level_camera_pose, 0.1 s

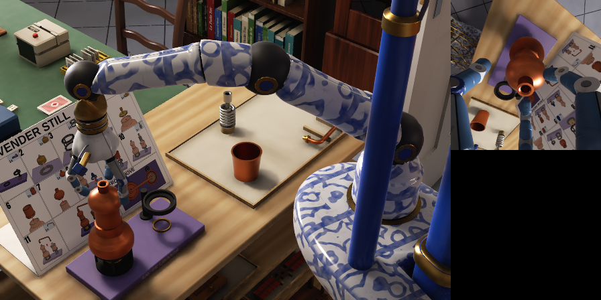R -252 969 1083, 2 100 -1, -76 2 65, 72, tips 0 -61 148, 31 18 147, -31 17 146. Base. Camera 1221, 0 63 78, 100 0 0
R437742521502600499424502565072t500500500i500500500m500500500 B500500500

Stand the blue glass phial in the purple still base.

R437742521502600499424502565081t500486497i501500500m499500500
